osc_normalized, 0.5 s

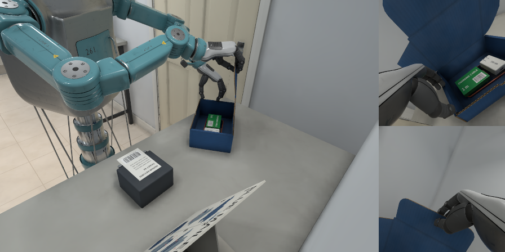R 632 5 280, 44 46 -77, 85 6 52, 0, tips 16 41 123, 22 54 125, 2 51 125. L 543 126 95, 2 -14 -99, -100 -8 -1, 50, tips 15 -14 124, 21 -79 126, 4 -80 125. Base. Camera 678 -734 555, -20 79 -58, 96 27 3

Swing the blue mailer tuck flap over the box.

[-0.132, -0.010, -0.112, 0.060, -0.759, 0.004, 1.00, -0.008, -0.005, 0.004, 0.000, -0.009, -0.003, -0.001, -0.003, -0.007, 0.000, 0.000, 0.000, 0.000, 0.000, 0.000, -0.01, 0.000, 0.000, 0.000, 0.000, 0.000, 0.000, 0.000, 0.000, 0.000, 0.000, 0.000, 0.000]
